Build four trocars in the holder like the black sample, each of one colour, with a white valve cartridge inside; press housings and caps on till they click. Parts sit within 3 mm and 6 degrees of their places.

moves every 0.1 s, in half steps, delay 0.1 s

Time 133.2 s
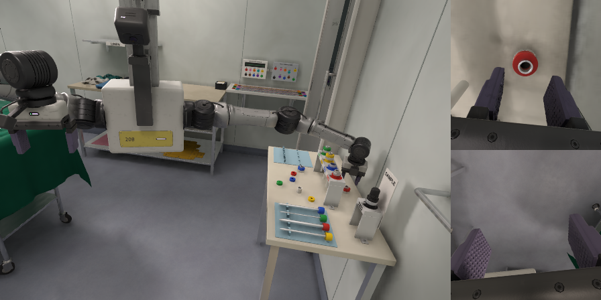C526 R397572390500600500402500482094e325539426 L650650504508598516591500459049e573589528

hold
L500500500
hold
L500502500
L502514502
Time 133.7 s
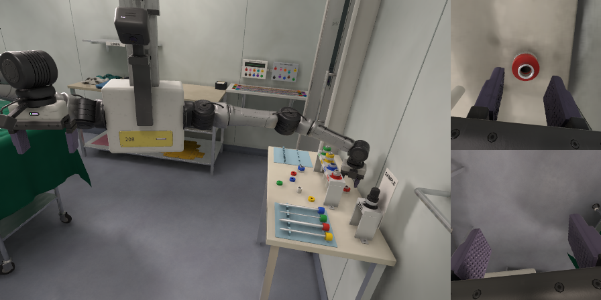C526 R397572390500600500402500482094e325539426 L650653504508598516591500458049e573590527

L502530504
L503540506
L503540508
L503534506
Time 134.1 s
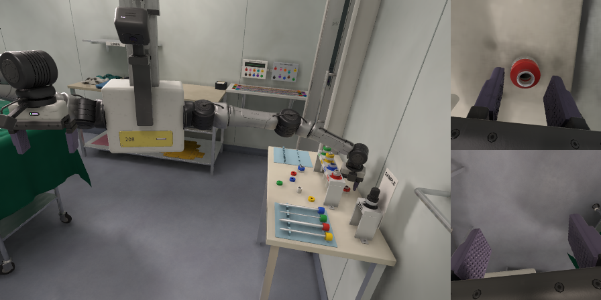C526 R397572390500600500402500482094e325539426 L650657504508598516591500458049e573592525

L502524504
L502514502
hold
hold
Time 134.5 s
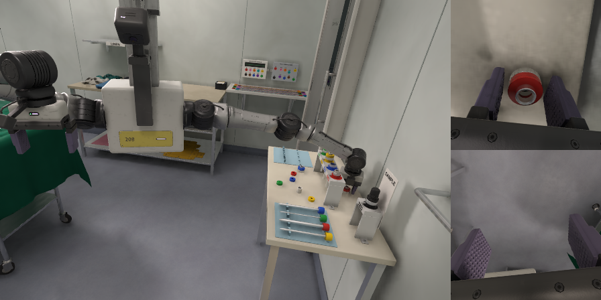C526 R397572390500600500402500482094e325539426 L651663506508598516591500458049e573595522

hold
L500498502500500500460
L500498500500500500460
L500500500500500500460
hold
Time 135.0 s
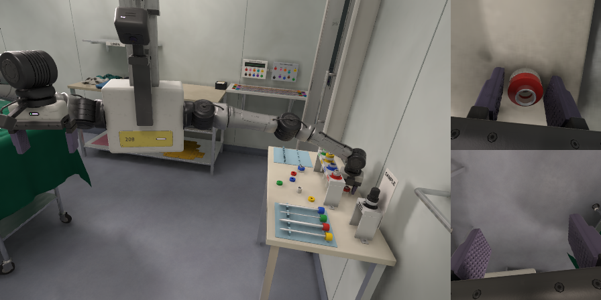C526 R397572390500600500402500482094e325539426 L651663506508598516591500458049e573595522

hold
L500500500500500500460
L500500500500500500490
L500500500500500500490
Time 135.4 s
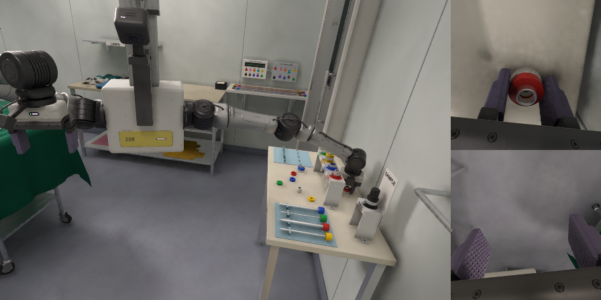C526 R397572390500600500402500482094e325539426 L651663506508598516591500458037e573595522

L500500500500500500490
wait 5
L498480496
L495458494
L497436490
L497424490
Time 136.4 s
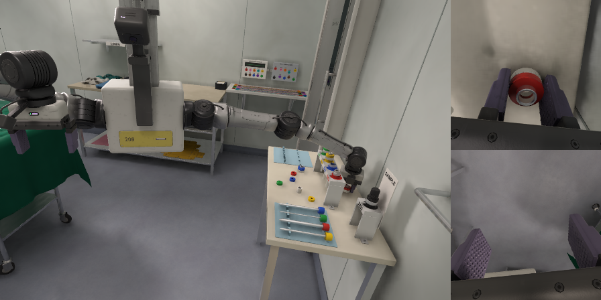C526 R397572390500600500402500482094e325539426 L650659505508598516591500458036e573592524

L495414488
L493410489
L493406491
L493404491500500502500
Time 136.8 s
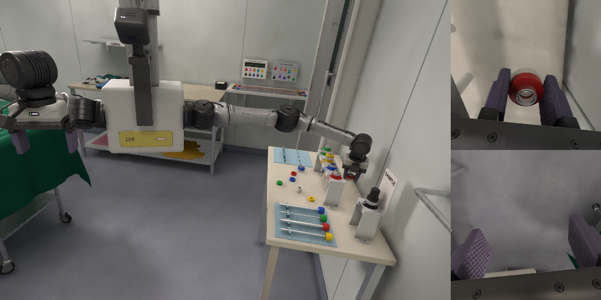C526 R397572390500600500402500482094e325539426 L649642503508598516591499458036e572587530

L485404487
L470410481
L449432467e495492535
L429458457e496498539
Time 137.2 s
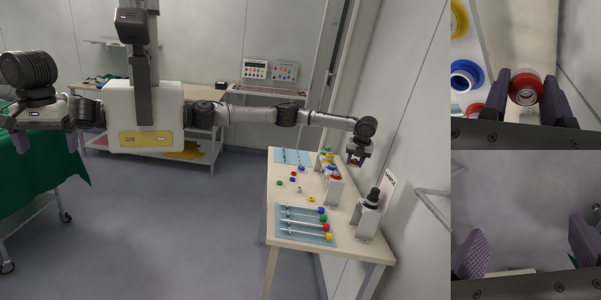C526 R397572390500600500402500482094e325539426 L646623500507598516591500458036e572584533

L419482448
L421496450
L431504456
L444508465
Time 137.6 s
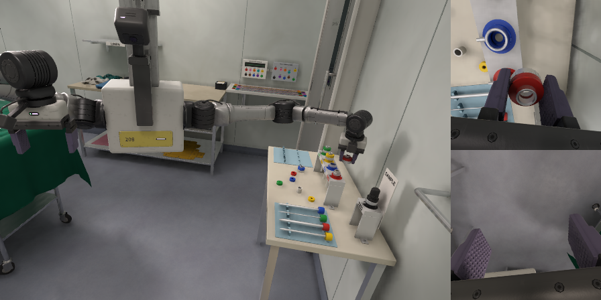C526 R397572390500600500402500482094e325539426 L631617491508598516591499458036e571583541

L466518477
L487524491
L498518498
hold
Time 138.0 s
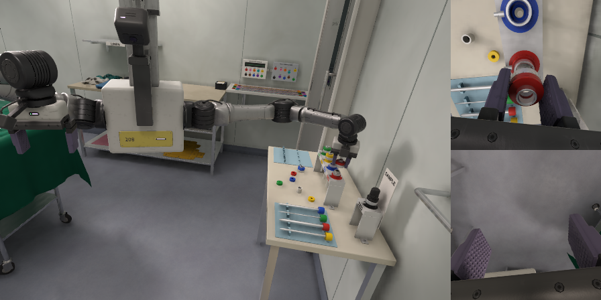C526 R397572390500600500402500482094e325539426 L624620486507598516591500458036e570583542

hold
hold
L500510498508500495500
L498520496513500493500
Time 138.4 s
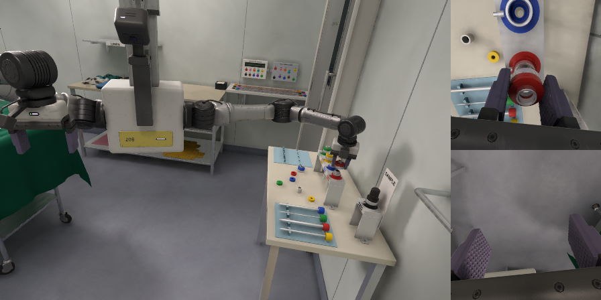C526 R397572390500600500402500482094e325539426 L624621486507598516591500458036e570583543

L498526496513500493500
L498524498510500495500
L500518500506500497500
L500510502
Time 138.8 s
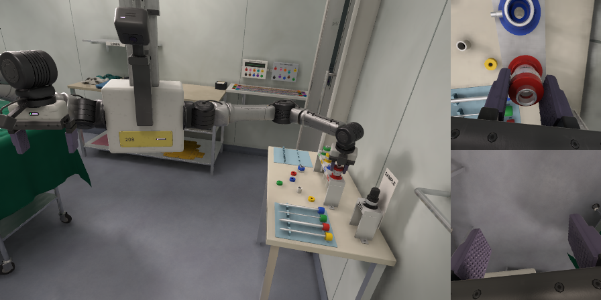C526 R397572390500600500402500482094e325539426 L623626485512596524591500458036e571583541

L502506502498500500500
L502504504496500502500
L502504504492500505500
L500504502488500505500
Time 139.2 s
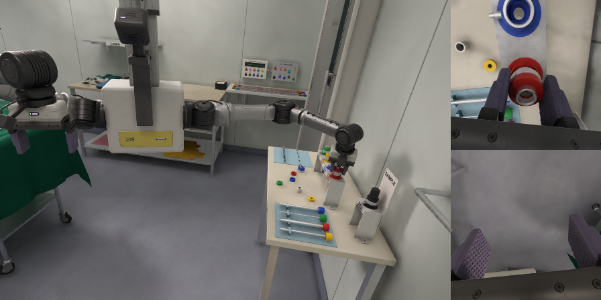C526 R397572390500600500402500482094e325539426 L624627486511597523591500458036e570583541

L500502500488500505500
L500502500490500503500
L500506500494500503500
L498508500
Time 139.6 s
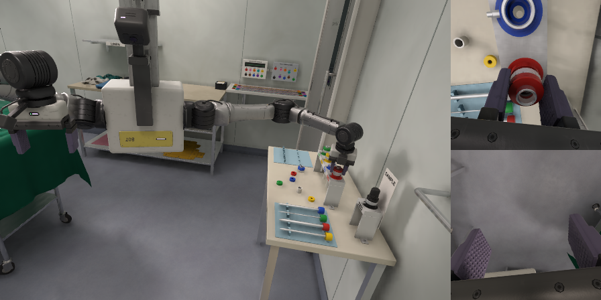C526 R397572390500600500402500482094e325539426 L624627486508598516591499458036e570583543

hold
hold
hold
L498508500
L496518500
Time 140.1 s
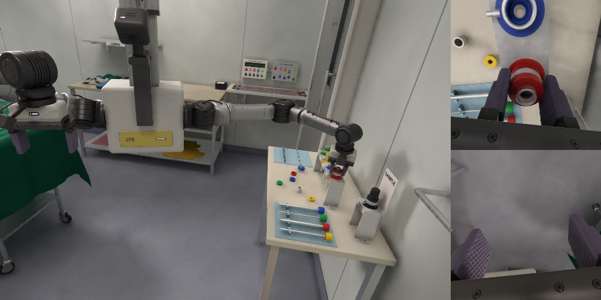C526 R397572390500600500402500482094e325539426 L623628486507599516591500458036e570583543

L494526501
L492532503
L492532503
hold
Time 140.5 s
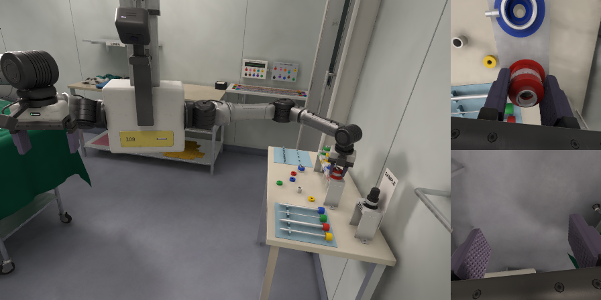C526 R398572390500600500402500482094e325539426 L623630486508598515591499458037e570582544

hold
L494518501
L498510500
L498504500500500500500
L500500500500500500517
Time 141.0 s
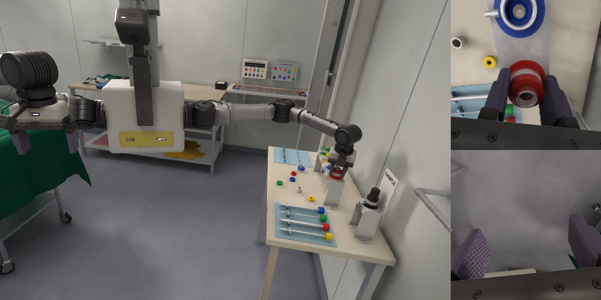C526 R398572390500600500402500482094e325539426 L623630486508599515591499458036e570583544

hold
hold
hold
hold
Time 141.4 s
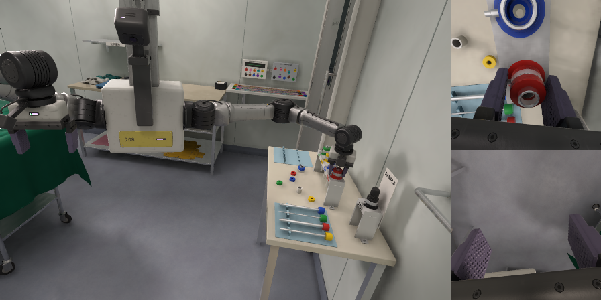C526 R397572390500600500402500482094e325539426 L623630486508599515591499458046e570583543

hold
hold
hold
L500480500
L498460500500500500480
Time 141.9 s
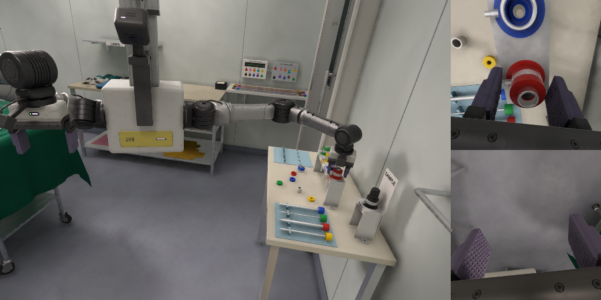C526 R397572390500600500402500482094e325539426 L623629486508598515591499458053e570583543

L484446504498496500500
L463446510494492503500
L434466521490484505500e485498552
L414494527488480505500e475500571
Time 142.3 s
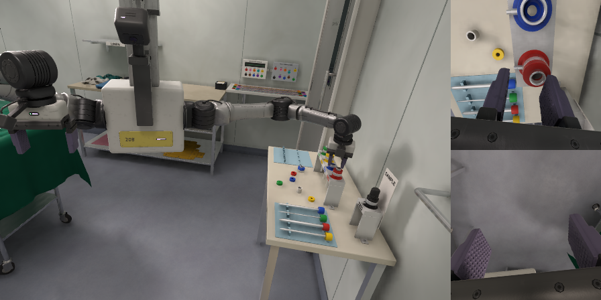C526 R397572390500600500402500482094e325539426 L618619487507599513592499462034e569581546

L409524531488480505500e468500580
L415544532489480507500e465498576
L435568531489482507500e468502563
L453584529490486505500e474504547
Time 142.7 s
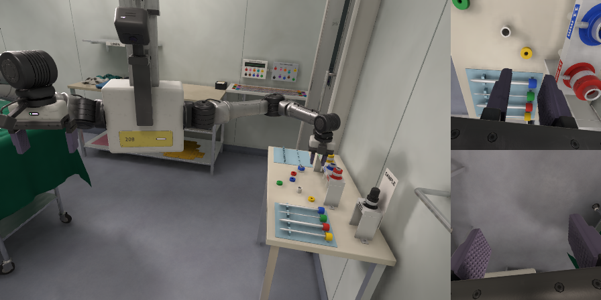C526 R397572390500600500402500482094e325539426 L601624493502600505597499475033e563581561

L466590525494490503500e479508536
L474586523494492501500
L483576516496494500500
L491564511
